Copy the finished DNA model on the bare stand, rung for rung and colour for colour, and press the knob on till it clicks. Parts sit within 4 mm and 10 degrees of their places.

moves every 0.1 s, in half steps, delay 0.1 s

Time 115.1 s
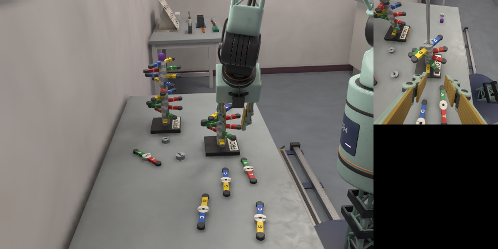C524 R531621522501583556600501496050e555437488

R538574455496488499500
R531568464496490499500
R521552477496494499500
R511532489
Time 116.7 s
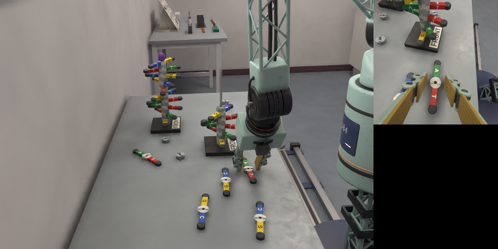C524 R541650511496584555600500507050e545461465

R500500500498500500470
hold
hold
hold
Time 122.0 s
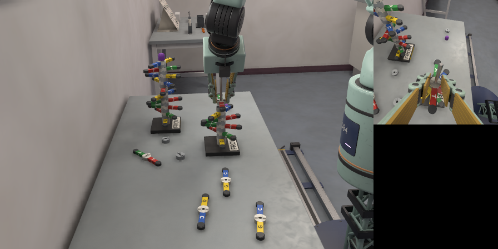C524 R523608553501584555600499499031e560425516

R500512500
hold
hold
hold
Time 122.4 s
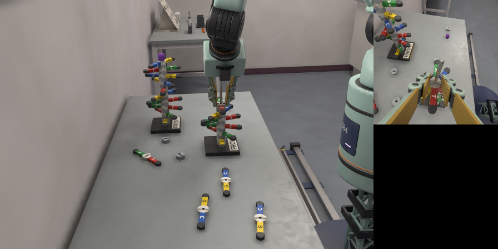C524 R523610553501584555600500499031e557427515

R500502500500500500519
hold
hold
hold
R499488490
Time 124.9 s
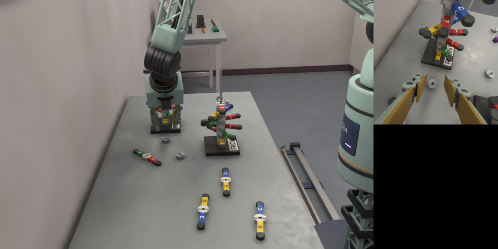C524 R472639569495584554599498512050e524460528

hold
hold
hold
hold
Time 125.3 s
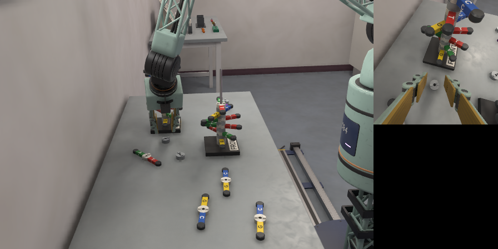C524 R471641570493584554599499513050e523461528

R500522500
R500544500
R500550500
R500534500500500502500
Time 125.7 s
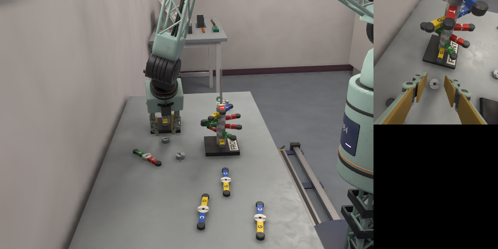C524 R471645570493584554599499513050e521464528

R500516500
R500508500
hold
hold
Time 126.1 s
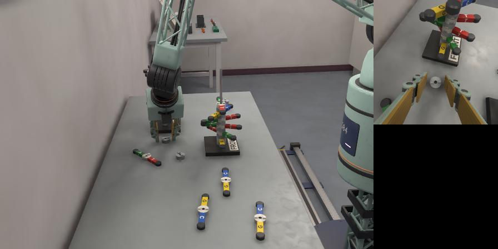C524 R471650570493584554599500513050e518468528

R500500500498500500470
hold
R500500500500500500500
hold
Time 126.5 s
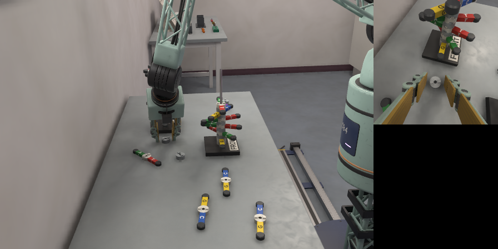C524 R472650570493584554599500513050e518468528

hold
hold
hold
hold
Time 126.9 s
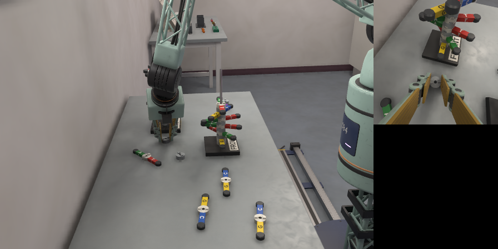C524 R472650570493584554599500513029e518468528

R506480499500498500500
R516458496
R529428490500494500500
R541412489500492498500
R547402488500492498500
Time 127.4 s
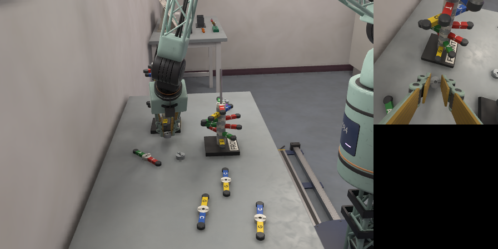C524 R474642569490584554599501516029e523460527

R547400488500492498500
R543402488501492496500
R541400490501492496500
R541400490501494496500
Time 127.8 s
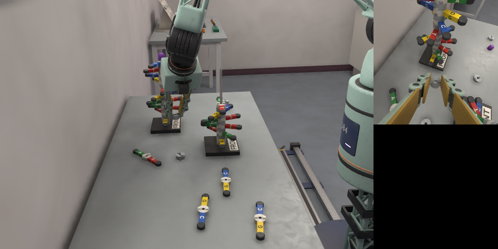C524 R483622566486584552597502524029e539441527

R541398490502494498500
R541398489502494498500
R543400486502494498500
R548404483502494498500
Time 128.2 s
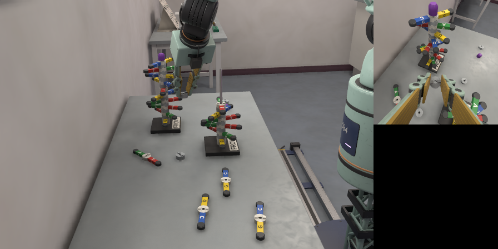C524 R492601564483584552596502529029e559424527

R558410480502494498500
R568420477499496496500
R577430474499496496500
R587446470501496496500
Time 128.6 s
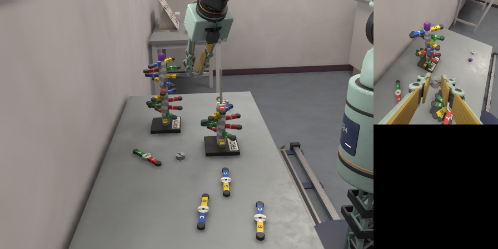C524 R503582560480584551594502534029e581410527

R589460470502496498500
R569478475
R547494486499500496500
R521506493
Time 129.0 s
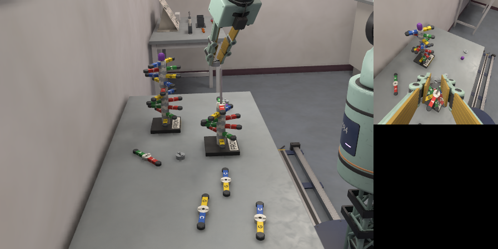C524 R520573554477583551592503538029e599402526

R510508499
hold
hold
hold
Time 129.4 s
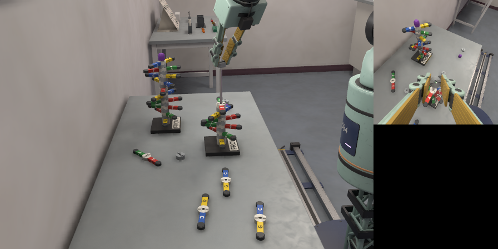C524 R523574553479584550593501538029e600402525

R500502500
R498506498
R498510498
R498512498500500498500
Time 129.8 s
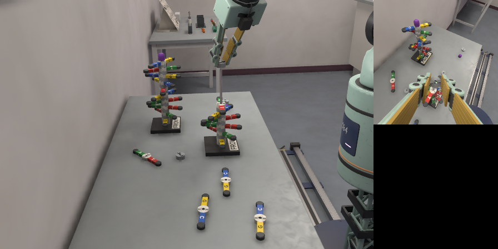C524 R523574553479584550593501538029e599402525

R500512500
R500512500
R500512500
R500510500
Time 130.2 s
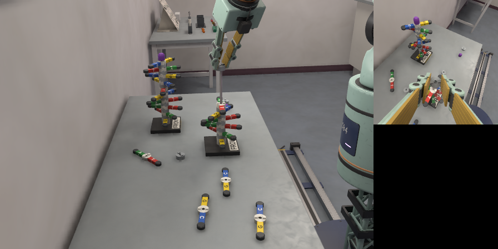C524 R523577553480584550593500538029e596403525

hold
hold
hold
R500524500
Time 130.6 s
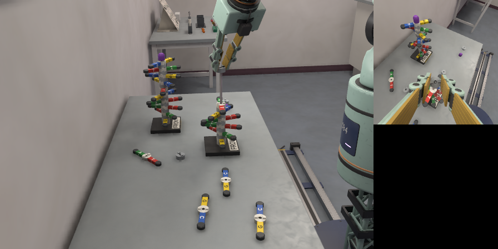C524 R523578553480584550593500538029e595404524

R500550500
R498574500
R500580498
R500582498
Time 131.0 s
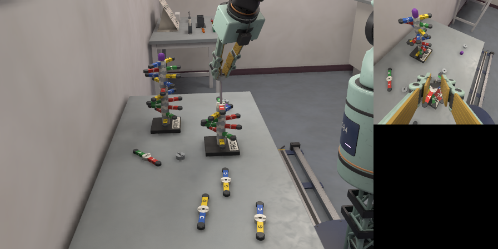C524 R523587553480584551593499537029e586408522

R500574498
R500558500
R500546500
R500534500
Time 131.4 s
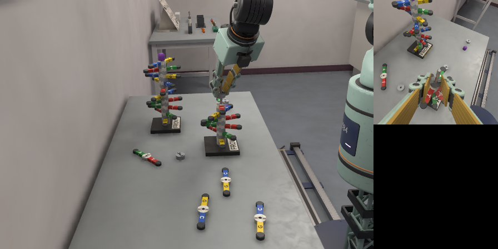C524 R523602553480584551593500537029e570417518

R500522498
R500512500
hold
hold
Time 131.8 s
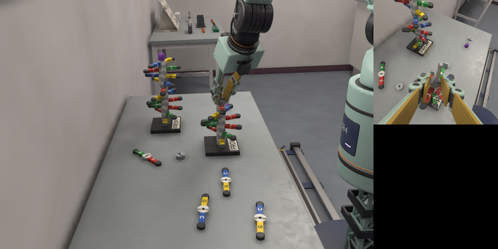C524 R523607553479584550593500538029e565421517

R500500500500500500500
hold
hold
hold
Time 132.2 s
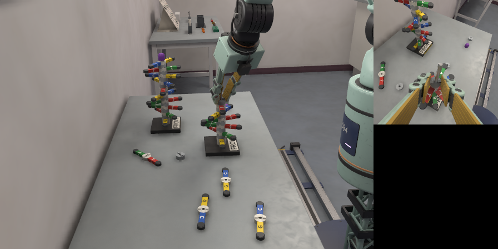C524 R523607553479584550593500538029e565421517

hold
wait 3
R500500500500500500521
hold
hold
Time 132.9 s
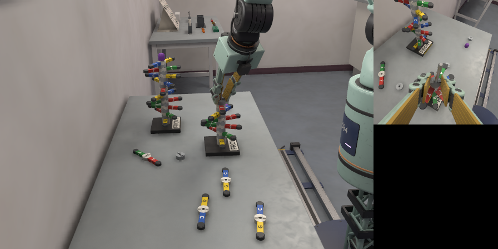C524 R523607553479584550593500538029e565421517

hold
hold
R503494492
R505486479
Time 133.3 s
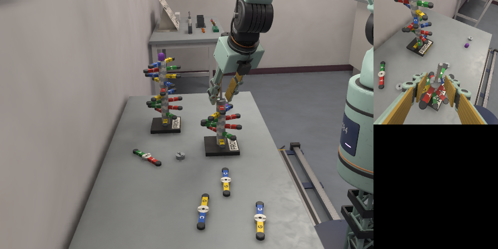C524 R523607553479584550593500538050e565421517

R512482452500504500500
R516484425500506500500
R518496405500508500500
R519506397500510498500
